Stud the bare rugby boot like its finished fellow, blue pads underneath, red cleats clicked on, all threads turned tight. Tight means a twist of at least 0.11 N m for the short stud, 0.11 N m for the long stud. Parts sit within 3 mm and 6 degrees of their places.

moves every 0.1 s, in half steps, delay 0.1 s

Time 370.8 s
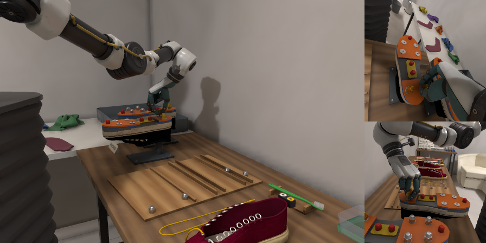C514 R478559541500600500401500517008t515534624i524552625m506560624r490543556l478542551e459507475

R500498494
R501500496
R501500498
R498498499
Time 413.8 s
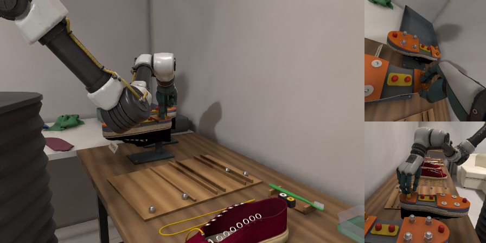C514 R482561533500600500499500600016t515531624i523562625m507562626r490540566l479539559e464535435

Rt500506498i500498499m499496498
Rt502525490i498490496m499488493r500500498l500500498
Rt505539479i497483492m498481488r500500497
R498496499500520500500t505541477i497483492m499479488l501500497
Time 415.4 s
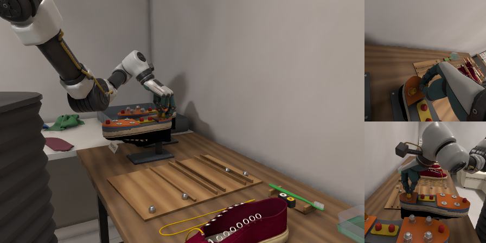C514 R484560534500600501590500456003t520541622i523554623m506562626r490541557l478542551e433528471

Rt498522489i498491497m498483492r500502499
Rt497525488i499492497m496483492
Rt497521491i499494498m498486494r500501500
Rt499508497i500497499m501494498r500499500
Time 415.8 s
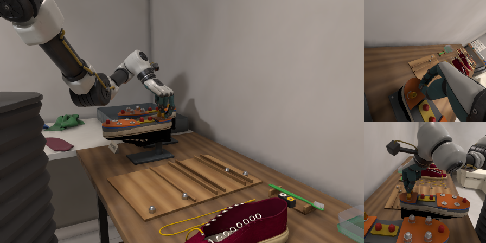C514 R484560534501600501588500453000t521542622i523552623m505559625r490543556l478542551e433528471

Rt500498500i499500499m503501500
Rt500496500i500502500m501503500
Rt499494500i500504499m502505499
Ri500503500
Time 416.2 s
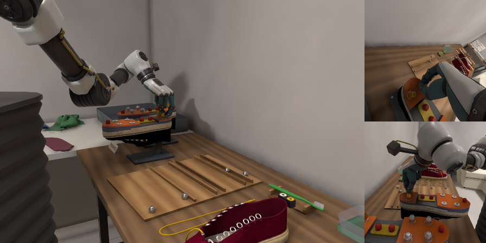C514 R484560534501600501588499452003t523540621i522554623m508562626r490542556l478542551e433528471

Rm501502500
Rt499497501
R497500497499500502500i499501500
R497496497
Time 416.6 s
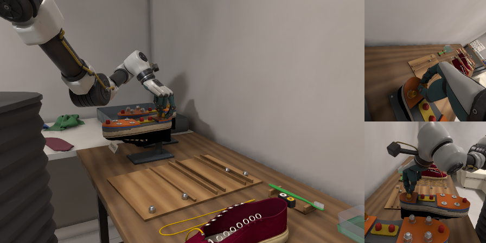C514 R483561533501600500588500452011t522535622i523557623m509564625r490542556l478542551e433528471

R497492497t500501500
R497484497i500499500
R497478497i500498500
R496470499i500498500
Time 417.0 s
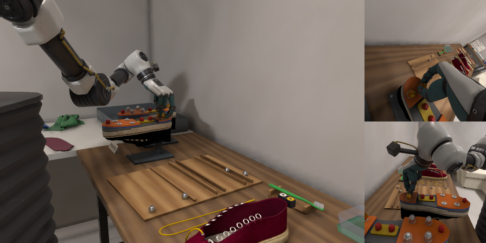C514 R483559533500600500588500452012t522535622i522558623m509564625r490542556l478542551e433528471

R498466499
R500466500501496498500t499500500m499501500r500500501l500500501
R503470499502494494500t496497501i501504501m498501500r500500503l500498504
R515476501501494496500t495495502i501506502r500499503l500499503
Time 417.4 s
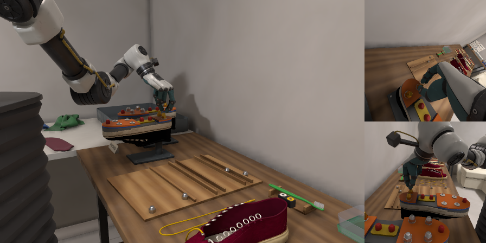C514 R483553534501600500589500454011t521535622i522557623m509565625r490542557l478542551e433527472

R532480505500498500500t495495502i502506502m498500500r500498506l501498505
R544480507499504502500i501504501r500500504l500500503
R544482507499506502500t498498500i501503501r500500504l500500503
R528486504499506502500r500500503l500500502
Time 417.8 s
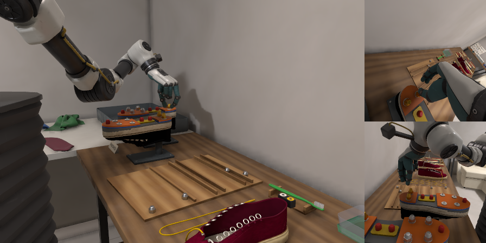C514 R489550535501600500589499454019t516530624i523563625m507565625r490540562l478540556e437524474

Rr500500502
R497494497500500500500r500500502
Rr500500502l501500501
hold
